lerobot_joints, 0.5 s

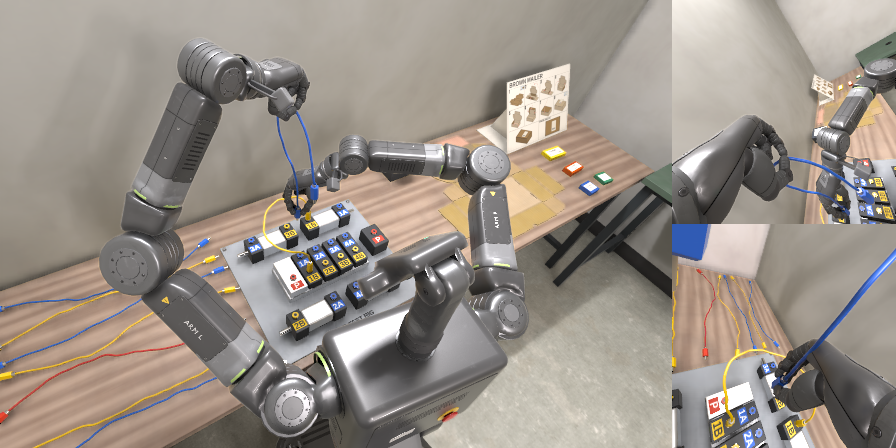R joints 116 26 -101 94 108 -48 18, 482 38 1083, -10 13 -99, 62 79 4, 8, tips 15 36 124, 24 59 125, 5 59 125, -11 42 56, -22 42 51. L joints 127 32 -61 74 111 -81 6, 442 68 1418, 18 -33 -93, -53 76 -37, 0, tips 17 -39 107, 19 -53 109, 7 -45 63, -10 -43 56, -22 -42 51. Torso joints 275. Base. Camera -171 291 1863, 56 -32 -76, -39 -92 10
{"right_j1.pos": 116.5, "right_j2.pos": 25.5, "right_j3.pos": -100.9, "right_j4.pos": 93.7, "right_j5.pos": 108.5, "right_j6.pos": -48.1, "right_j7.pos": 17.8, "right_grip.pos": 8, "right_thumb_x.pos": 14.8, "right_thumb_y.pos": 35.7, "right_thumb_z.pos": 124.0, "right_index_x.pos": 23.9, "right_index_y.pos": 58.8, "right_index_z.pos": 124.7, "right_middle_x.pos": 5.4, "right_middle_y.pos": 58.7, "right_middle_z.pos": 124.7, "right_ring_x.pos": -10.5, "right_ring_y.pos": 42.3, "right_ring_z.pos": 55.9, "right_little_x.pos": -22.2, "right_little_y.pos": 42.3, "right_little_z.pos": 50.9, "left_j1.pos": 127.3, "left_j2.pos": 31.6, "left_j3.pos": -60.9, "left_j4.pos": 74.1, "left_j5.pos": 110.8, "left_j6.pos": -81.1, "left_j7.pos": 5.9, "left_grip.pos": 0, "left_thumb_x.pos": 17.4, "left_thumb_y.pos": -39.5, "left_thumb_z.pos": 107.1, "left_index_x.pos": 19.0, "left_index_y.pos": -52.7, "left_index_z.pos": 109.0, "left_middle_x.pos": 6.7, "left_middle_y.pos": -45.2, "left_middle_z.pos": 63.0, "left_ring_x.pos": -10.1, "left_ring_y.pos": -43.2, "left_ring_z.pos": 55.7, "left_little_x.pos": -21.8, "left_little_y.pos": -41.8, "left_little_z.pos": 50.8, "t1.pos": 275.4, "forward.pos": 0.0, "left.pos": 0.0, "turn_left.pos": 0.0}

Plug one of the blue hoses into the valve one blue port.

{"right_j1.pos": 108.0, "right_j2.pos": 27.5, "right_j3.pos": -107.2, "right_j4.pos": 97.8, "right_j5.pos": 96.9, "right_j6.pos": -38.4, "right_j7.pos": 20.8, "right_grip.pos": 0, "right_thumb_x.pos": 16.1, "right_thumb_y.pos": 49.5, "right_thumb_z.pos": 119.5, "right_index_x.pos": 22.9, "right_index_y.pos": 52.2, "right_index_z.pos": 122.9, "right_middle_x.pos": 5.9, "right_middle_y.pos": 51.9, "right_middle_z.pos": 122.1, "right_ring_x.pos": -10.8, "right_ring_y.pos": 42.5, "right_ring_z.pos": 55.8, "right_little_x.pos": -21.7, "right_little_y.pos": 41.9, "right_little_z.pos": 51.1, "left_j1.pos": 121.1, "left_j2.pos": 41.9, "left_j3.pos": -67.0, "left_j4.pos": 97.3, "left_j5.pos": 102.1, "left_j6.pos": -76.9, "left_j7.pos": 21.3, "left_grip.pos": 0, "left_thumb_x.pos": 18.3, "left_thumb_y.pos": -47.9, "left_thumb_z.pos": 102.4, "left_index_x.pos": 20.8, "left_index_y.pos": -43.6, "left_index_z.pos": 103.0, "left_middle_x.pos": 6.7, "left_middle_y.pos": -45.2, "left_middle_z.pos": 63.1, "left_ring_x.pos": -10.2, "left_ring_y.pos": -43.5, "left_ring_z.pos": 55.5, "left_little_x.pos": -21.4, "left_little_y.pos": -41.7, "left_little_z.pos": 51.0, "t1.pos": 275.5, "forward.pos": 0.1, "left.pos": 0.2, "turn_left.pos": 0.0}
